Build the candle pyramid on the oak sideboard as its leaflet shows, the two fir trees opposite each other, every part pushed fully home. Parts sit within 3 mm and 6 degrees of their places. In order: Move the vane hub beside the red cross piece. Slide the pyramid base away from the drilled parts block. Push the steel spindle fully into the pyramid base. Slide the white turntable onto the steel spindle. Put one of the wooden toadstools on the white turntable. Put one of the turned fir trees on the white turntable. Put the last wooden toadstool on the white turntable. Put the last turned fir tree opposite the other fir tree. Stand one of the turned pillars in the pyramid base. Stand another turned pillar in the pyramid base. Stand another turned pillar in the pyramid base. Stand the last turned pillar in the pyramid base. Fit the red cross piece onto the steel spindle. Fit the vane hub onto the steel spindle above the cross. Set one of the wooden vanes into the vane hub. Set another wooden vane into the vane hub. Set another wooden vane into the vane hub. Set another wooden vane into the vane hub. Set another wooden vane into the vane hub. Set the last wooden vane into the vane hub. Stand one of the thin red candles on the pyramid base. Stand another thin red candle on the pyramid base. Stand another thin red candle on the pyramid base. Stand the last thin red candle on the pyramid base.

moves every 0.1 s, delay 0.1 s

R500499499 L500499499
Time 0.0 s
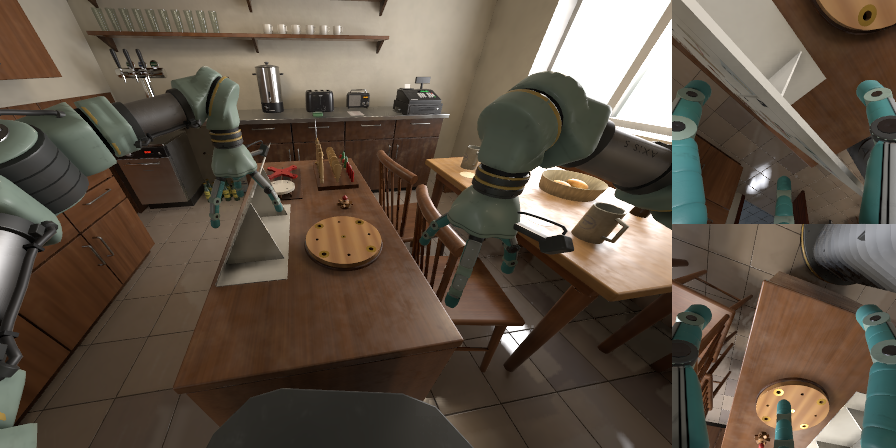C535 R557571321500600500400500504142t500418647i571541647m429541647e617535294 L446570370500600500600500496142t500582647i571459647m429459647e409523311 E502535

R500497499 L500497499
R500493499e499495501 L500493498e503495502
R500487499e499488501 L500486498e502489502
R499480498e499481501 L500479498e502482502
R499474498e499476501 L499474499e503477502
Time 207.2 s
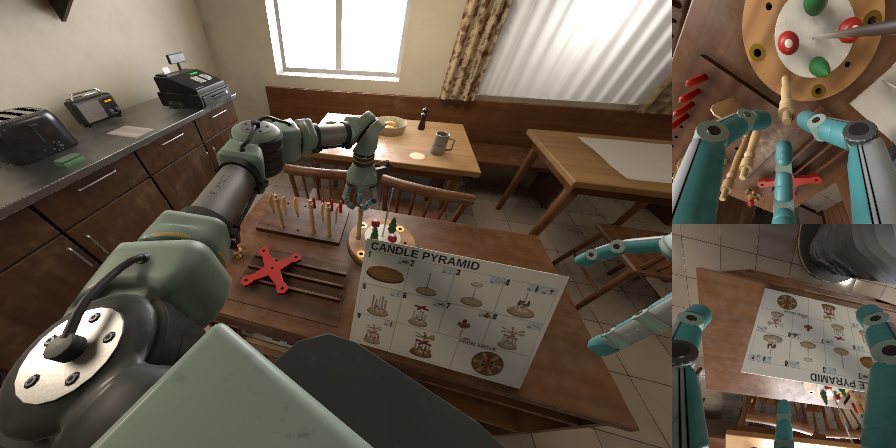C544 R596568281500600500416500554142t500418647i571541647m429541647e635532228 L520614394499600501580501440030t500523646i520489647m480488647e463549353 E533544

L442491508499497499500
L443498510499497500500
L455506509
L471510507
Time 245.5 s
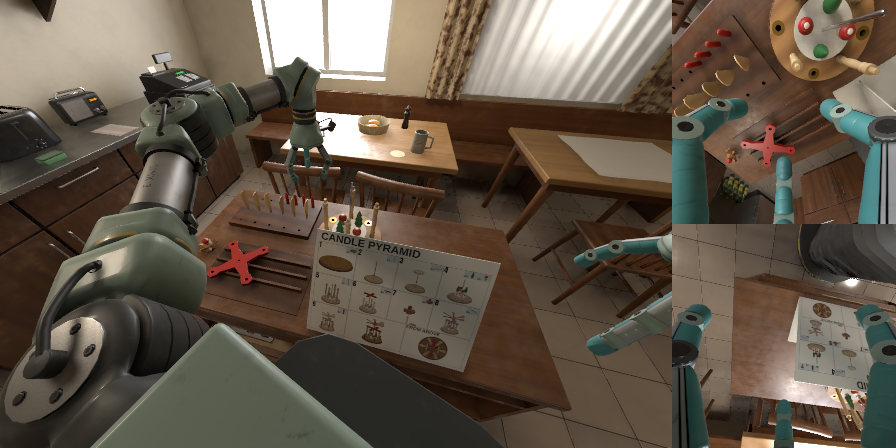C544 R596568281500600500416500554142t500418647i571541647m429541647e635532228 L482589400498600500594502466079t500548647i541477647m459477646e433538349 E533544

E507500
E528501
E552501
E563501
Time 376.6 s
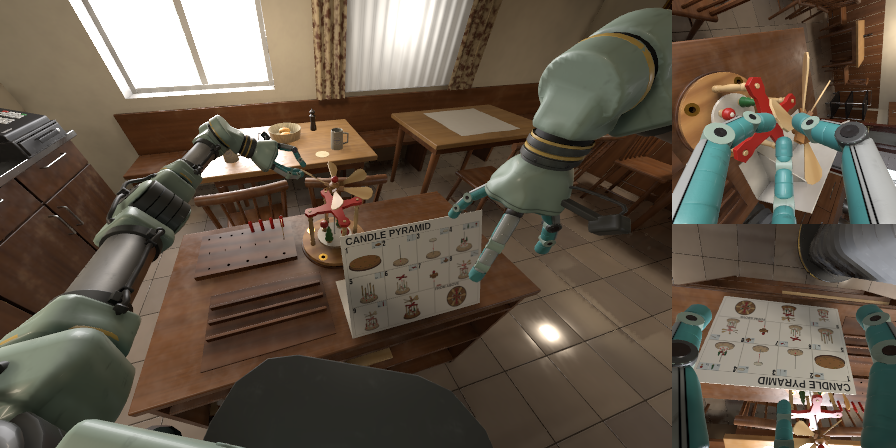C543 R567569315500600500401500515142t500418647i571541647m429541647e625533281 L472587412579556524544420540020t500518647i515491647m485491647e419563327 E509543

L500450497
L501457497
L501465497
L500477497
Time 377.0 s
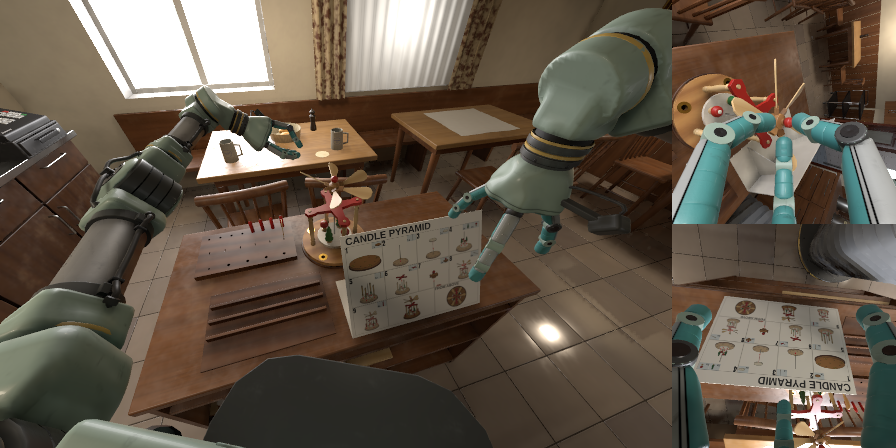C543 R567569315500600500401500515142t500418647i571541647m429541647e624533281 L472572412579556524544420540020t500518647i515491647m485491647e419554328 E509543

hold
hold
hold
hold
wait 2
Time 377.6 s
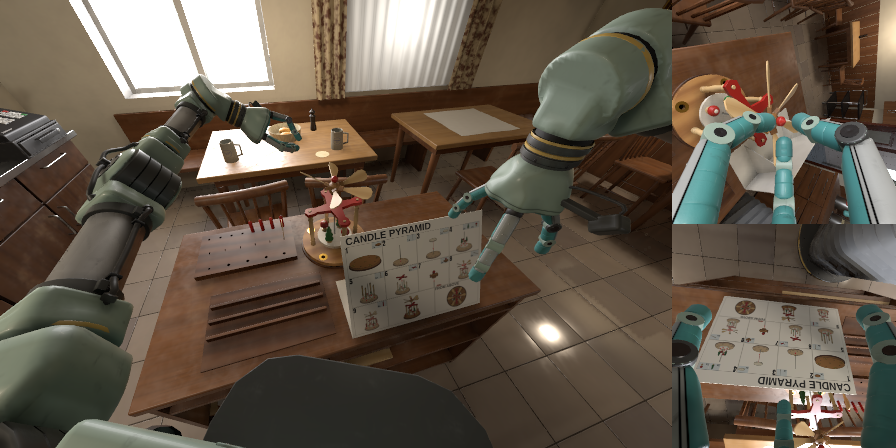C543 R567569315500600500401500515142t500418647i571541647m429541647e624533281 L472568412579556524545420540020t500518647i515491647m485491647e421550328 E509543

L501498495
hold
hold
hold
B500499500
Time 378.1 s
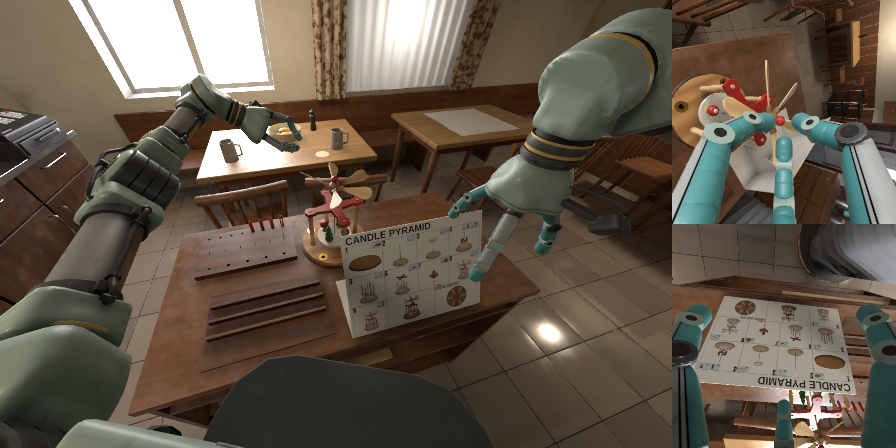C543 R567569315500600500401500515142t500418647i571541647m429541647e624533281 L472567412579556524545420540020t500518647i515491647m485491647e420550328 E509543

B504493497
B510480491
B516467483
B521456478
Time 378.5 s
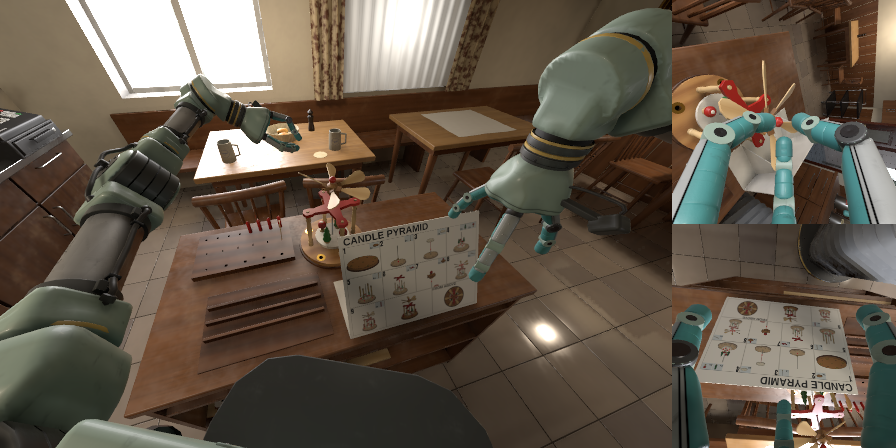C543 R568568315501600500401501515142t500418647i571541647m429541647e628533282 L472567412580555524544419540020t500518647i515491647m485491647e423550329 E509543

B525449475
B526447474
B524450475
L493498494 B520458479
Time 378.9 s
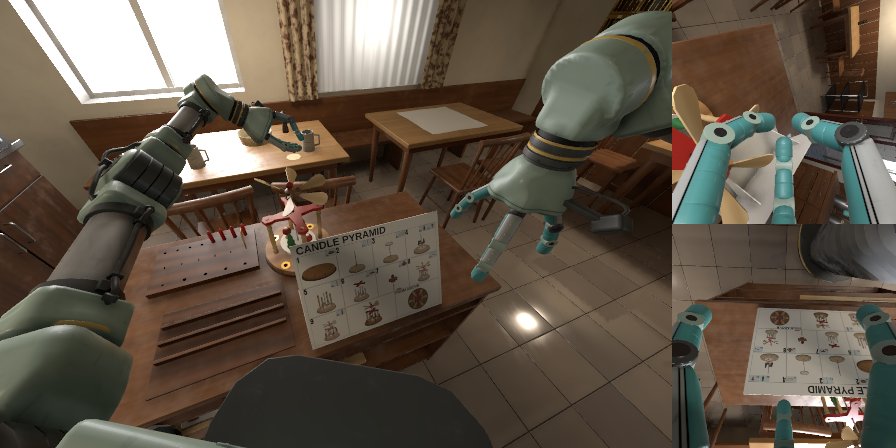C543 R568569315499600500401499516142t500418647i571541647m429541647e624533280 L473568412579557524545420540020t500518647i515491647m485491647e420550328 E509543

B514470485
B507485492
hold
hold
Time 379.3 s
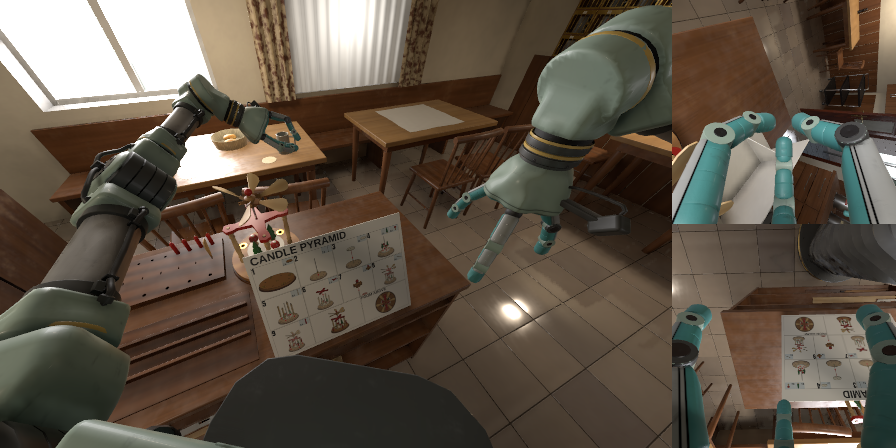C543 R565569314499600500401499515142t500418647i571541647m429541647e621532281 L470567411579557524545420540020t500518647i515491647m485491647e415551327 E509543

hold
hold
hold
hold
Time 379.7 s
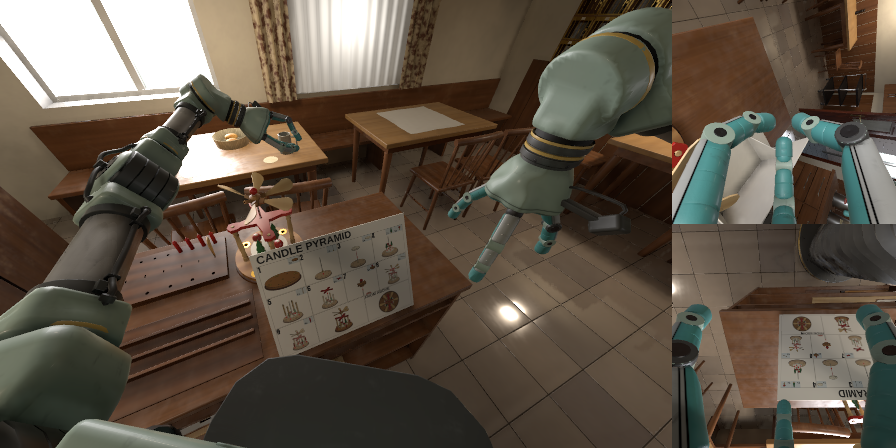C543 R567568315500600500401500515142t500418647i571541647m429541647e626533282 L472567412580556524544420540020t500518647i515491647m485491647e421550329 E509543

hold
hold
hold
hold
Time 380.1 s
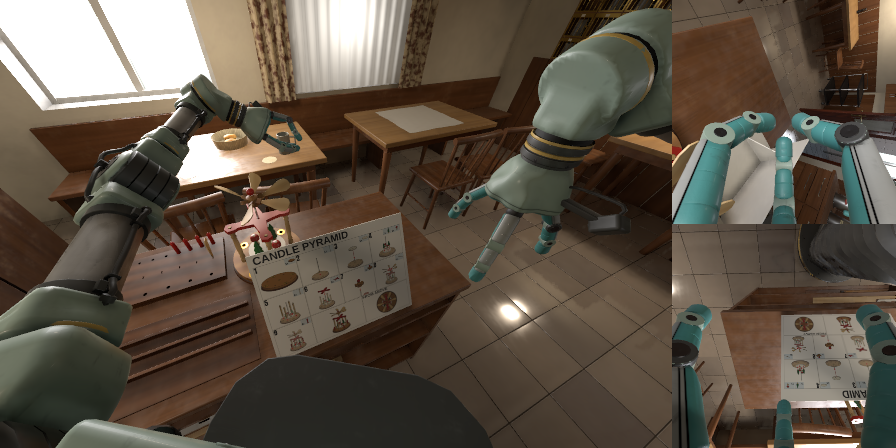C543 R567569315500600500401500515142t500418647i571541647m429541647e624533281 L472567411579556524545420540020t500518647i515491647m485491647e419550328 E509543

hold
hold
E511500
E536501
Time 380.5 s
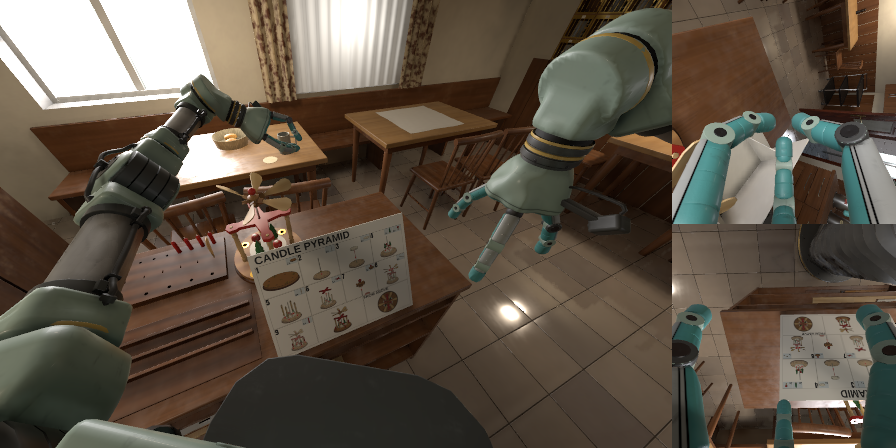C543 R567569315500600500401500515142t500418647i571541647m429541647e625533281 L472568412579556524544420540020t500518647i515491647m485491647e420550328 E509543

E569502
E595503
E604504
E590503
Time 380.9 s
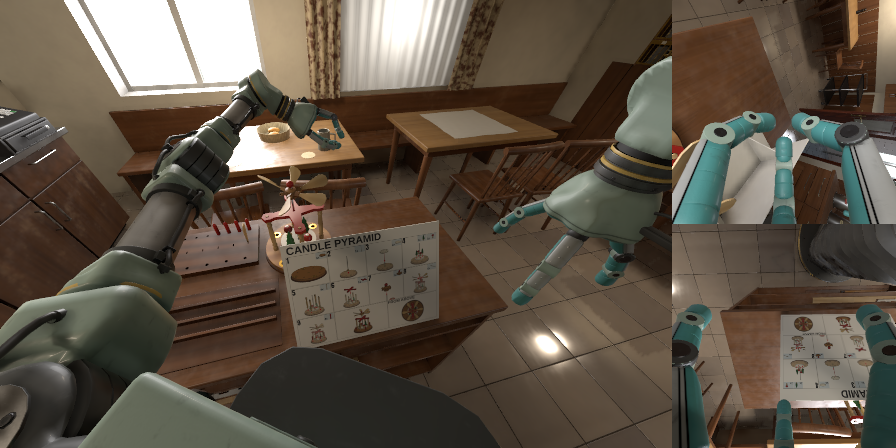C543 R584569298500600500407500537142t500418647i571541647m429541647e633533253 L513567414583556506552420529020t500518647i515491647m485491647e443550344 E521543

E559502
hold
hold
hold
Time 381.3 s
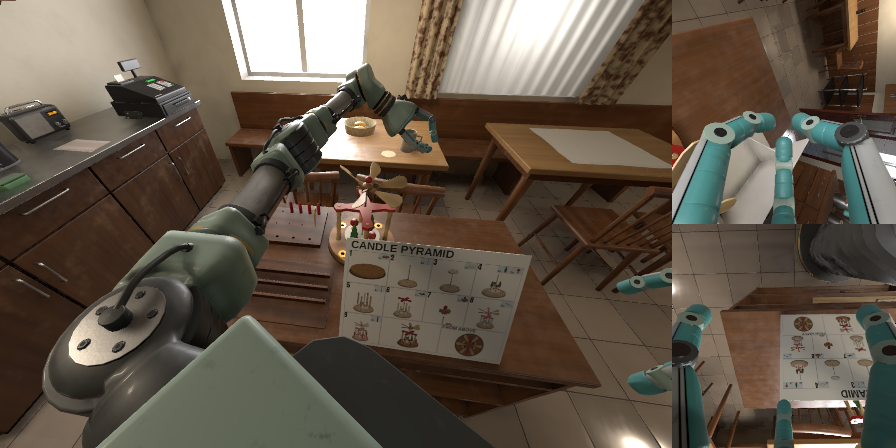C544 R601568270500600500423500563142t500418647i571541647m429541647e634532212 L568567402580556480559420512020t500518647i515491647m485491647e481550356 E539544

hold
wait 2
L492498497497497502500
L484497496494494505500
L475496496490490508500
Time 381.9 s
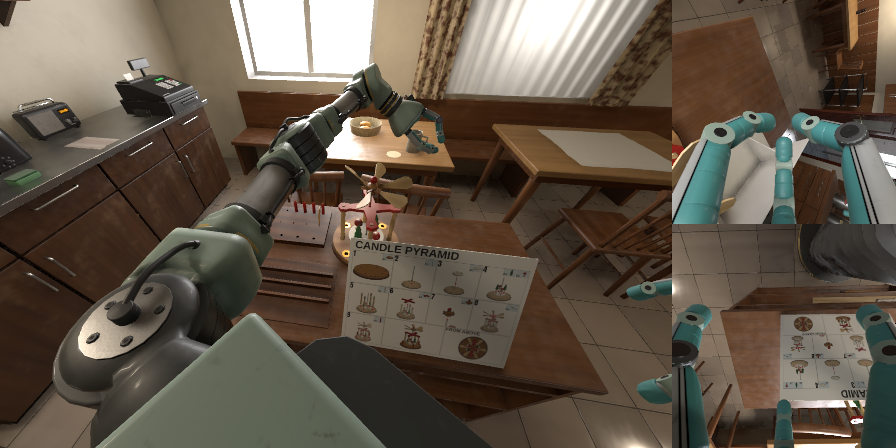C544 R601568269500600500424500564142t500418647i571541647m429541647e633532210 L570567401580556480559420512020t500518647i515491647m485491647e482550357 E540544

L470495495487488510500
L467494495485487511500
L466495495485487511500
L467497495485486511500
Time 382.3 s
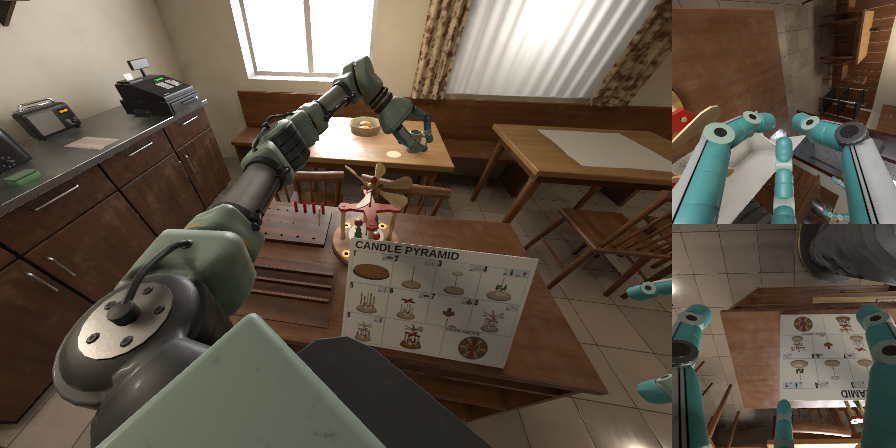C544 R601568269500600500424500564142t500418647i571541647m429541647e634532210 L561566400576562482565430531020t500518647i515491647m485491647e472550358 E540544

L468499495486486511500
L469502495486485512500
L470503495487485512500
L470504495487484511500
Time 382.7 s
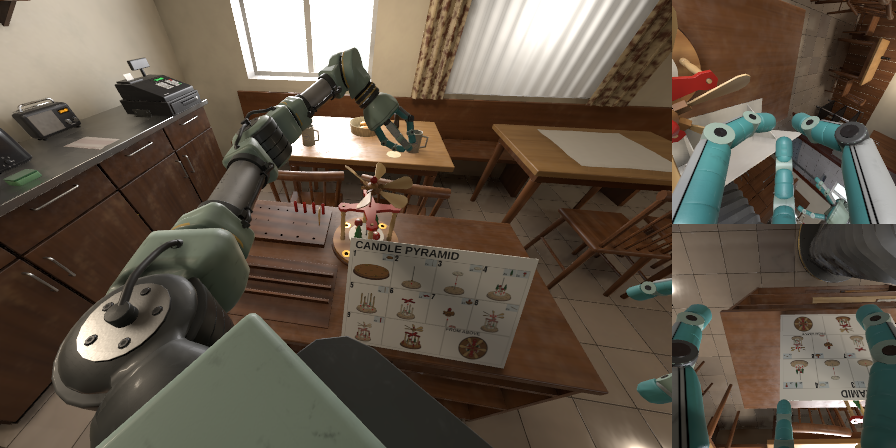C544 R602568269500600500424500564142t500418647i571541647m429541647e634532210 L549566399570569483565447554020t500518647i515491647m485491647e463548359 E540544

L470505496487484511500
L470507496488484511500
L472508496488484511500
L473510495489483511500
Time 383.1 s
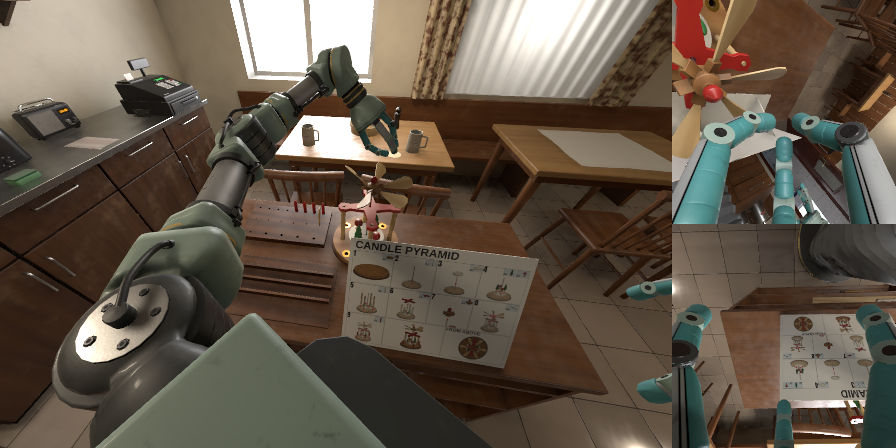C544 R602568269500600500424500564142t500418647i571541647m429541647e634532210 L539569398563576485559466573020t500518647i515491647m485491647e456548358 E540544

L473511496489483511500
L473512496489483510500
L473512497490482510500
L474514497490482510500
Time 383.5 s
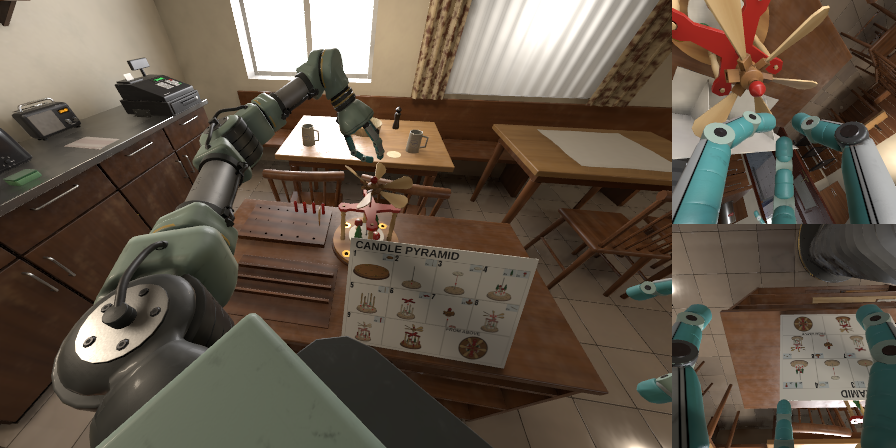C544 R602568269500600500424500564142t500418647i571541647m429541647e634532210 L529573398556582486545484588020t500518647i515491647m485491647e449548358 E540544

L476515497491482510500
L476516498491481510500
L477517497491481510500
L477517498492481510500
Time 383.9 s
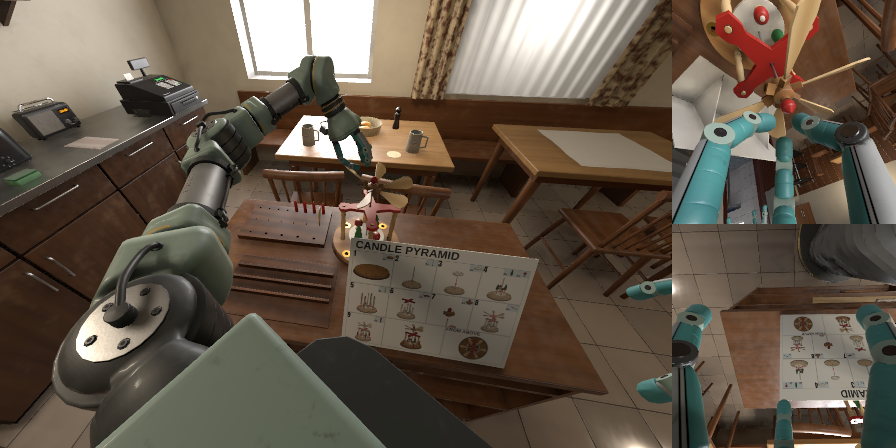C544 R602568269500600500424500564142t500418647i571541647m429541647e634532210 L520579397549587488525499597020t500518647i515491647m485491647e443549357 E540544

L478518498492481510500
L478518500493481510500
L479519500493480510500
L481520501494480510500
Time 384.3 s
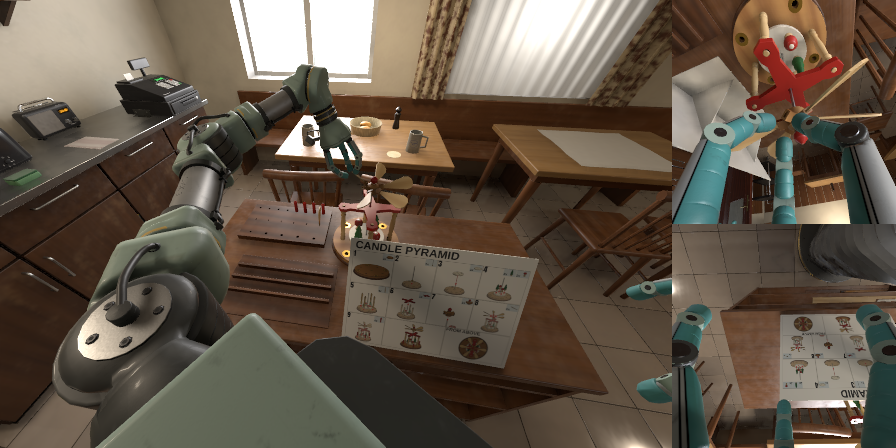C544 R602568269500600500424500564142t500418647i571541647m429541647e634532210 L511586398540591490500511599020t500518647i515491647m485491647e438551356 E540544

L481521501494480509500
L482521502495480509500
L483521503496479509500
L484521504496479509500
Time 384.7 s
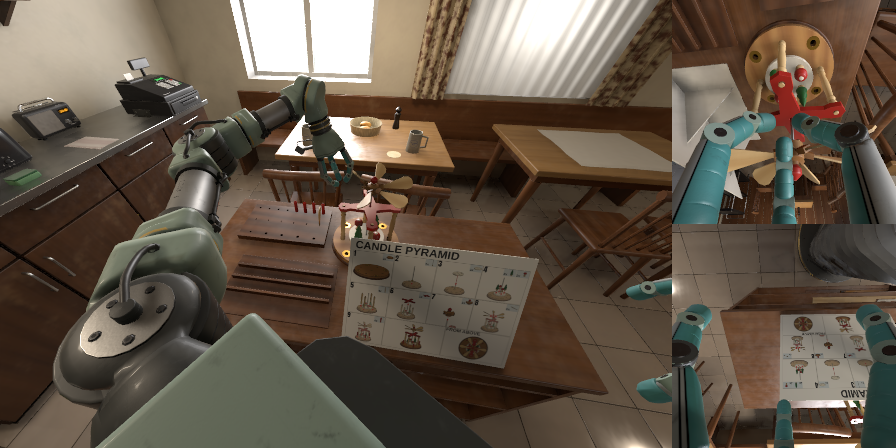C544 R602568269500600500424500564142t500418647i571541647m429541647e634532210 L504594399532594492474517595020t500518647i515491647m485491647e436553355 E540544

L484522504496479509500
L484522505496479509500
L485522505497479509500
L486522506498478509500
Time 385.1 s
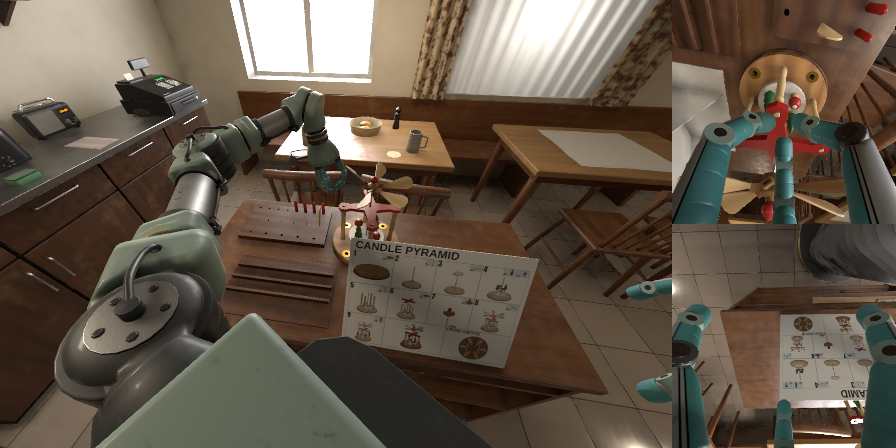C544 R602568269500600500424500564142t500418647i571541647m429541647e634532210 L498602401523597494449517584020t500518647i515491647m485491647e435555355 E540544

L488522508499478508500
L488522509499478508500
L489523509499479508500
L490522510500479508500
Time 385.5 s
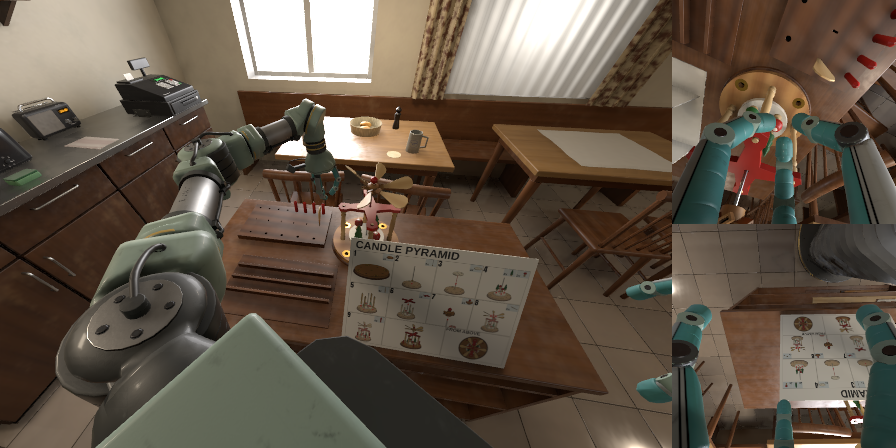C544 R602568269500600500424500564142t500418647i571541647m429541647e634532210 L493611404514599497427513567020t500518647i515491647m485491647e436558355 E540544

L491522511500479508500
L491521513501478508500
L492521514502478508500
L493521514502478508500
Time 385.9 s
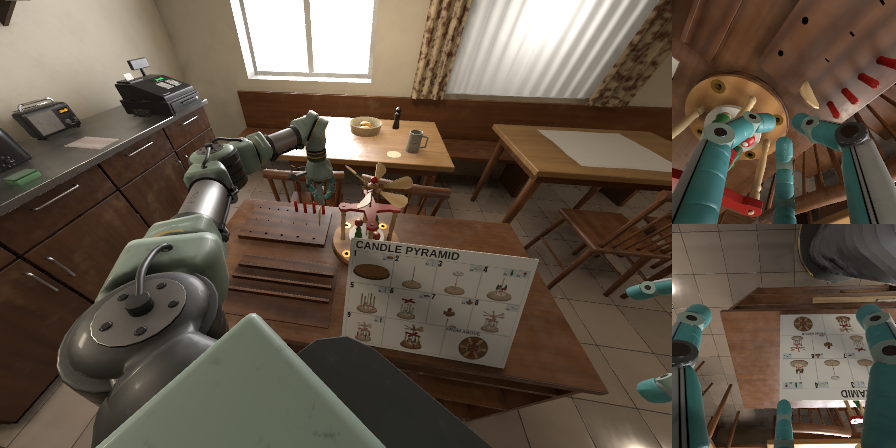C544 R602568269500600500424500564142t500418647i571541647m429541647e634532210 L490619409505600498411505545020t500518647i515491647m485491647e440561356 E540544

L494521514502479507500
L494521512502483506500
L495521508502487504500
L497515503501493503500
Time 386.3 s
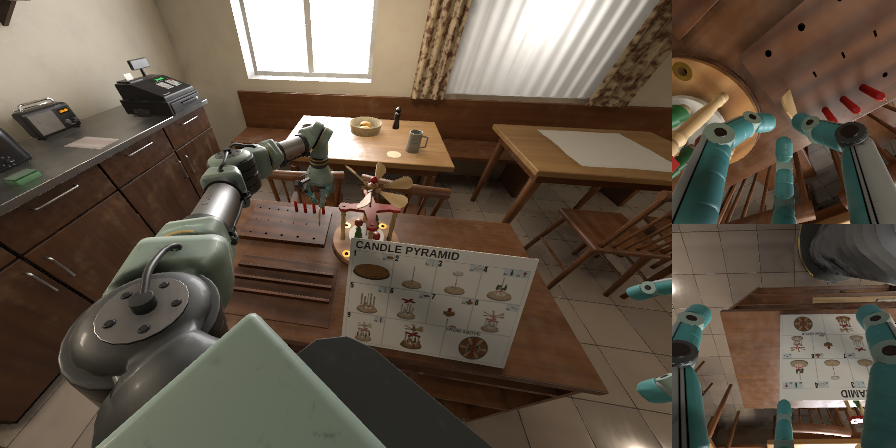C544 R602568269500600500424500564142t500418647i571541647m429541647e634532210 L487628414496600500402496521020t500518647i515491647m485491647e447564357 E540544

hold
hold
hold
L500498498
hold
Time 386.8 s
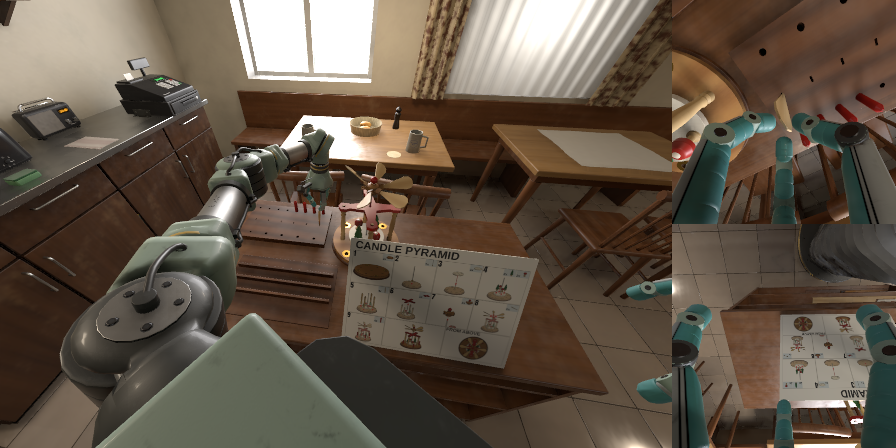C544 R602568269500600500424500564142t500418647i571541647m429541647e634532210 L486632416493600501401493515020t500518647i515491647m485491647e450566357 E540544

L501503499
L503512500501500499500
L503520500
L501525500
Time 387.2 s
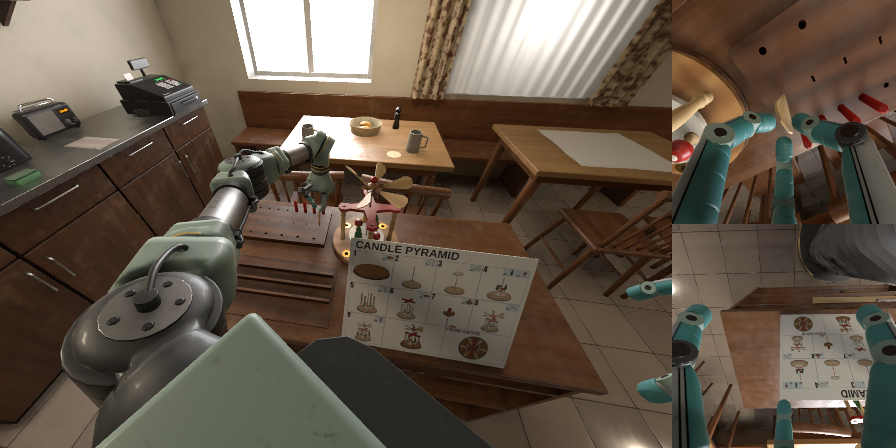C544 R602568269500600500424500564142t500418647i571541647m429541647e634532210 L487635416494600501401494515020t500518647i515491647m485491647e450567357 E540544

L499524499
L499520498
L499513498
L500506498
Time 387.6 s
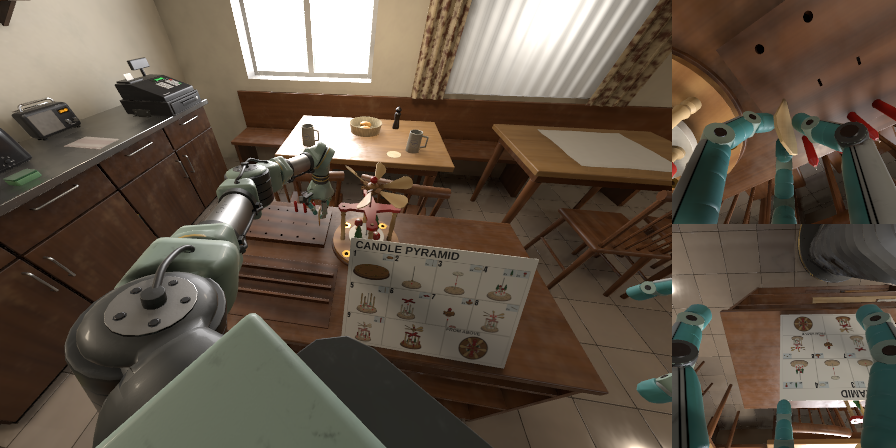C544 R602568269500600500424500564142t500418647i571541647m429541647e634532210 L487643416494600501401494515020t500518647i515491647m485491647e452572356 E540544

hold
hold
Lt500494500i496503500m504502500
hold
Lt500494500i495503500m504502500
